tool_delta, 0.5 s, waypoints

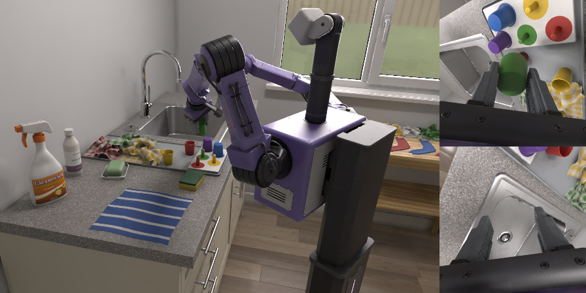R 38 479 1494, -40 91 -14, -77 -42 -48, 60. L -54 470 1237, 6 84 54, -66 44 -61, 39. Base. Camera 1555, 2 41 91, 100 -4 0

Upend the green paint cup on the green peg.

R452457489545478482500 L493485548454522469497 B500500500
